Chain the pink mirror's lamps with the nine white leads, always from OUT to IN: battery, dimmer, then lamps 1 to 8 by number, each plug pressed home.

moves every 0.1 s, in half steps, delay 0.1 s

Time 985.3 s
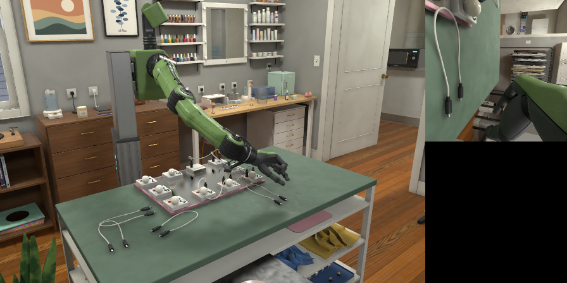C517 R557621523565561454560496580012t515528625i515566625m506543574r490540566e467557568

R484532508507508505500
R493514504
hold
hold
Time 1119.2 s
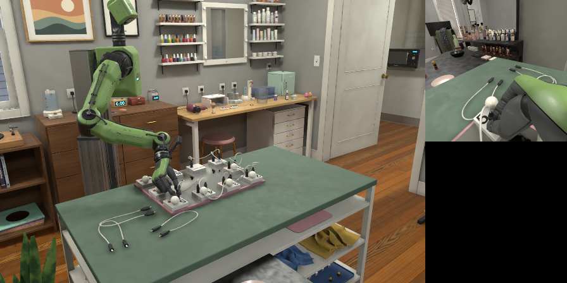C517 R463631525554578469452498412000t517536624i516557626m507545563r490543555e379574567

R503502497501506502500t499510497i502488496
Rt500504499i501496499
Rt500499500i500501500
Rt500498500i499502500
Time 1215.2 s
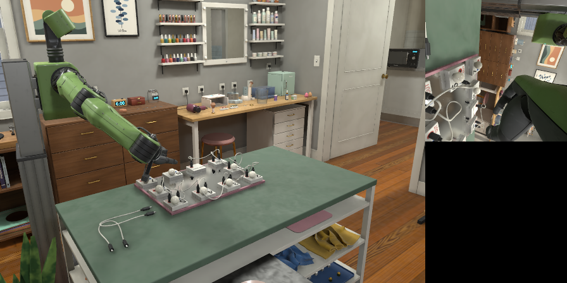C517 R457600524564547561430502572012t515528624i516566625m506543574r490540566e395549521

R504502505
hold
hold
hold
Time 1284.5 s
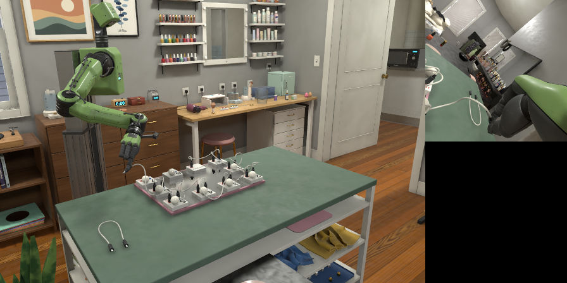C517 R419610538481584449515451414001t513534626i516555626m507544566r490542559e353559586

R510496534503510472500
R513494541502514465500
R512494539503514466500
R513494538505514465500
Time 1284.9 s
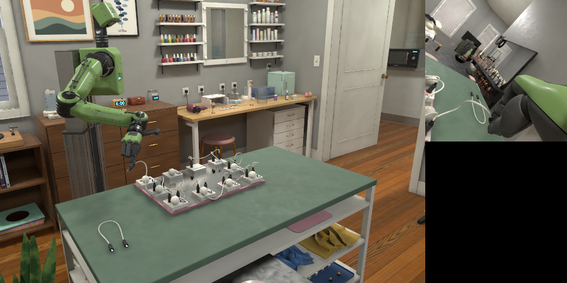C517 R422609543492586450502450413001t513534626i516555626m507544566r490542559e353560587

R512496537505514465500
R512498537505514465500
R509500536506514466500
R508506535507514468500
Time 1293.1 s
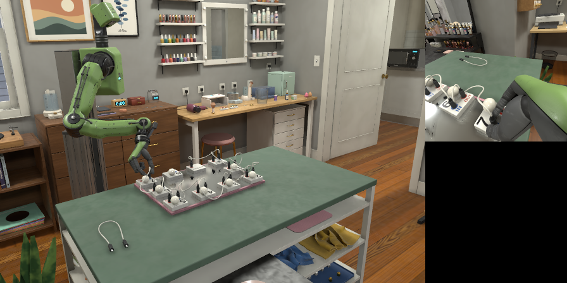C517 R430629571550578463432510427006t515531624i516560625m507544574r490540566e351584602

Rt500499500i500501500r500500501
Rt501505498i501494497m500500499r500500499
Rt501512496i502488495m500500497r500500497
Rt501515495i502486494
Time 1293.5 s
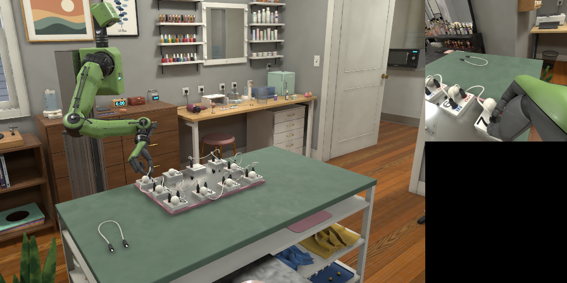C517 R430629571551578463432509427003t515533624i516557625m506544574r490540566e350584602

Ri502487495m500500497r500500497
Rm500500497r500500497
Rm500500497r500500497
Rt502514496m500500497r500500497
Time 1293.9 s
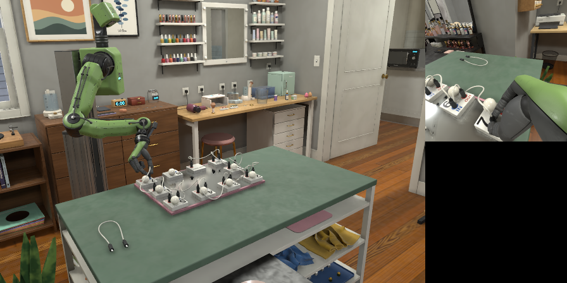C517 R430629571551578463432509427001t515534623i516556624m506544570r490540562e350584602

hold
R500502500500498500500m500500497r500501497
R500504500500496500500
Rm500500497r500501498
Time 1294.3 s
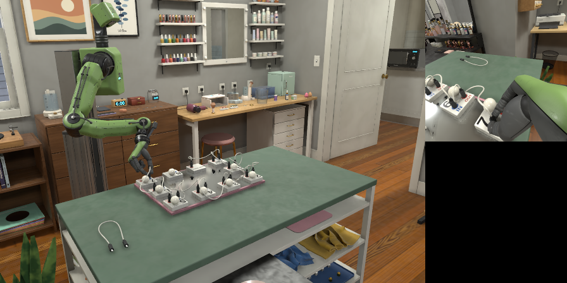C517 R430629571551578464433509427001t515535624i516556624m506544567r490540559e350584602

R500506500500498500500
R500506500500496500500m500501498r500501499
hold
hold
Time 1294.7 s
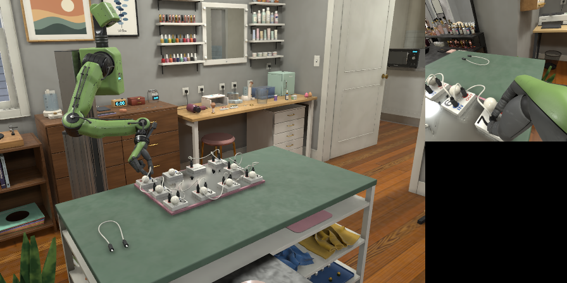C517 R430629571552578465435509425001t516535624i516556624m506545564r490542557e350584602

hold
R497508500t501515494i503485494r500501499
R496510501501498502500
Ri502485494
hold
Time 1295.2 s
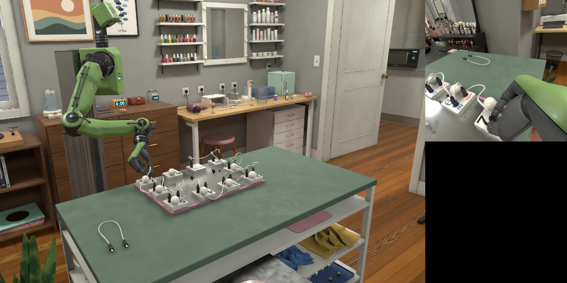C517 R430629572552578465435509424001t516535623i518556624m506546563r490543556e349583602

Rt500515495
hold
Rt500517494i502483493
R499510498500498500500t501518493i503482492
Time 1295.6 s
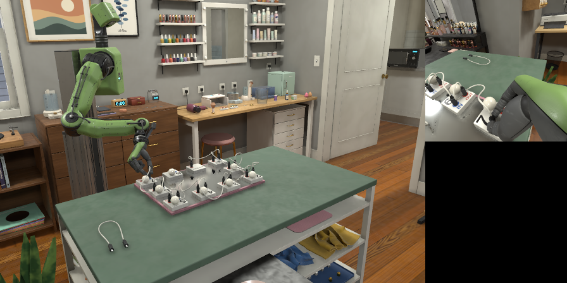C517 R430630572552578465436509424001t516535623i517556624m506545563r490543555e349583602

R499512498t501519493
R499512498501496502500
R500512497501496502500
hold
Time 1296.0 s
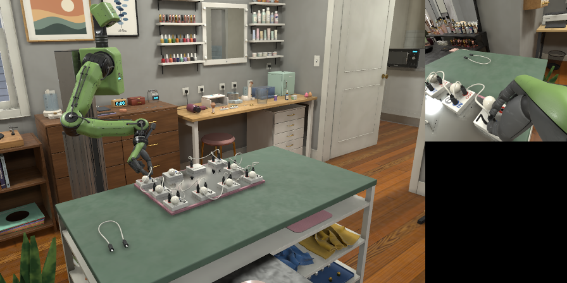C517 R430630572553578466437510423000t516535623i522555624m506545563r490543555e348583601

hold
hold
Rt501510497i497490496
R500506497t501500500i500500501
R500504497501502502500t501498500i501501500
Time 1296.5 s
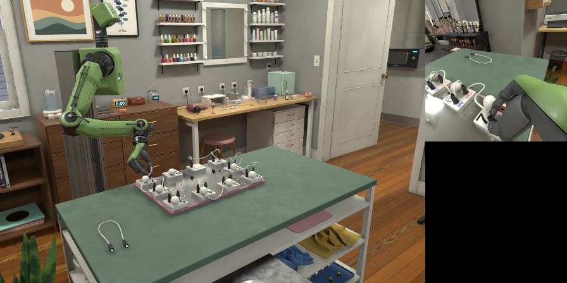C517 R430630572554578467438510422000t515535623i522555624m506545563r490543555e348583601

R503502497t501497500i502502500
R504492499500506500500t500498500
R503486500500510500500i500502500m500500501r500500501
Rt499499500i497503500m500499505r500498504
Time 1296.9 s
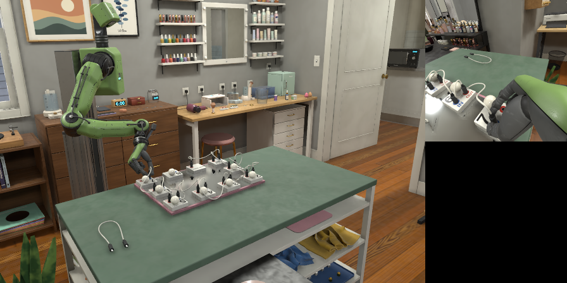C517 R430631571552578466436510423004t516532623i523558625m506545563r490543555e349583602

Rt499498501i496504501m500499505r500498506
R500500500i495504501m500500506r500498506
Rm500499505r500499505
Rt500496501i497505500m500499505r500499504
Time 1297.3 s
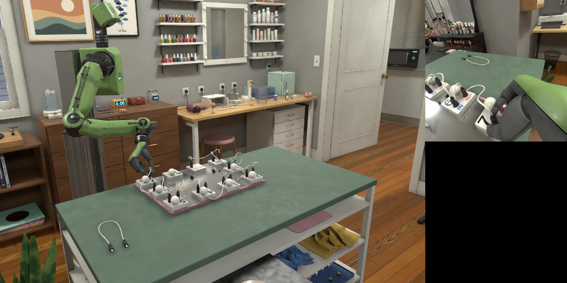C517 R430629571551578464434510426008t515530624i519562626m506545569r490541561e350584602

Rt500495500i498505500
Rm500500502r500500502
hold
hold
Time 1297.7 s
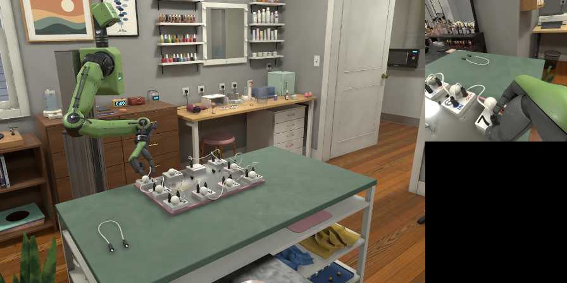C517 R430629572551578464434510426015t515526624i516567626m506544574r490540565e350584602

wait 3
R497498500500502500500t500505500i500494499
R496498501500504500500
Ri500495500
Rt500504500i500497500
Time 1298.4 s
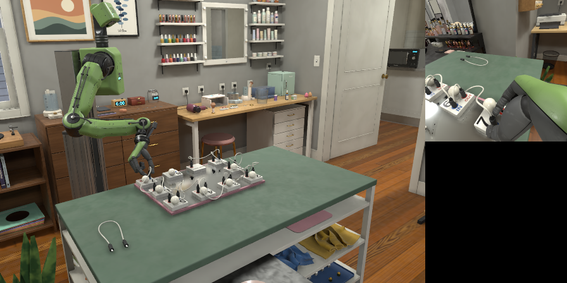C517 R430629571551578464433509427009t515529624i516563625m506544574r490540566e350584602

Ri500496500
Rt500503500i500495500
Rt500504500
Rt500504500i501495500
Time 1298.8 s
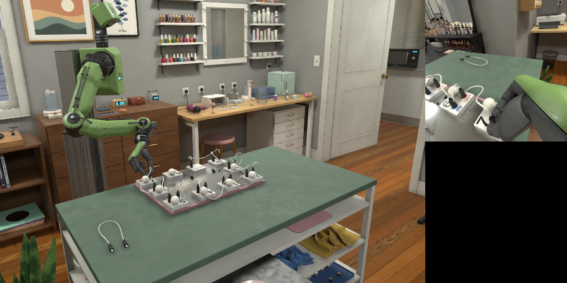C517 R430629572551578464433510427003t515533624i516558626m506544574r490540566e350584602

Rt499500500i500499500
Rt500506498i501492497m500500499r500500499
Rt501513495i502486494m500500497r500500497
Rt502518494i503483493
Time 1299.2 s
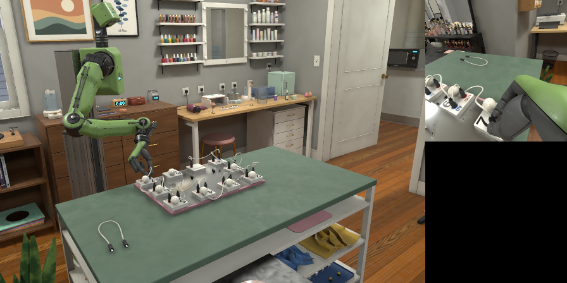C517 R430629572551578463433510427001t515534624i516556625m506544574r490540565e350584602

Rm500500497r500500497
Rt502517494m500500497r500500497
Rm500500497
Rm500500497r500500497
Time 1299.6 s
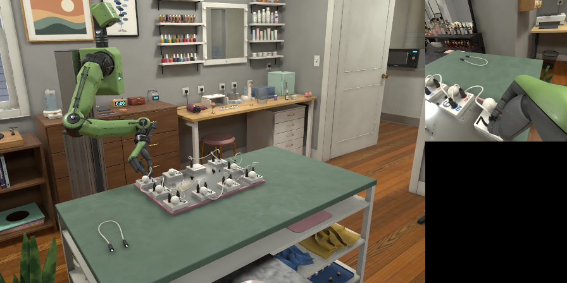C517 R430629572551578463433510427000t515535624i516556625m506544570r490540561e350584602

hold
Rm500500497r500501497
hold
Rm500500497r500501498
R500502500500498500500
Rm500501498r500501499
R500504500500496500500
